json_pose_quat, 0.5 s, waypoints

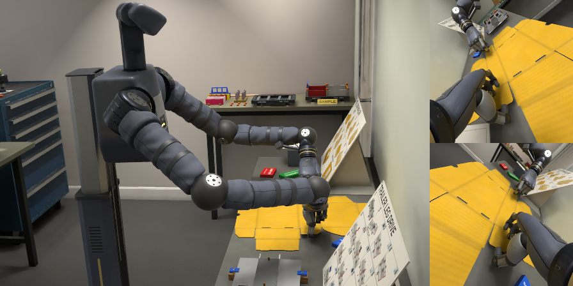R 571 -135 9, 1 10 -99, 3 99 10, 29, tips 16 16 107, 16 77 108, 6 44 74, -10 40 66, -21 39 60. L 579 144 10, 0 -10 -100, 3 99 -10, 30, tips 16 -15 107, 16 -76 107, 6 -44 75, -10 -40 66, -22 -39 60. Base. Camera 447 -1646 736, -9 96 -28, 100 8 -6
{"right": {"position": [0.571, -0.135, 0.009], "rotation": [0.003, 0.017, 0.999, 0.051], "gripper": 0.029, "thumb": [0.016, 0.016, 0.107], "index": [0.016, 0.077, 0.108], "middle": [0.006, 0.044, 0.074], "ring": [-0.010, 0.040, 0.066], "little": [-0.021, 0.039, 0.060]}, "left": {"position": [0.579, 0.144, 0.010], "rotation": [0.001, -0.014, -0.999, 0.050], "gripper": 0.030, "thumb": [0.016, -0.015, 0.107], "index": [0.016, -0.076, 0.107], "middle": [0.006, -0.044, 0.075], "ring": [-0.010, -0.040, 0.066], "little": [-0.022, -0.039, 0.060]}, "base": [0.000, 0.000, 0.000]}

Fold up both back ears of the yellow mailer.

{"right": {"position": [0.572, -0.115, 0.043], "rotation": [0.003, 0.013, 0.998, 0.060], "gripper": 0.027, "thumb": [0.016, 0.018, 0.106], "index": [0.016, 0.076, 0.107], "middle": [0.006, 0.043, 0.075], "little": [-0.022, 0.039, 0.059]}, "left": {"position": [0.579, 0.123, 0.043], "rotation": [0.002, -0.014, -0.998, 0.063], "gripper": 0.025, "thumb": [0.016, -0.020, 0.105], "index": [0.016, -0.077, 0.107], "middle": [0.006, -0.044, 0.074], "ring": [-0.010, -0.041, 0.066], "little": [-0.021, -0.039, 0.059]}}
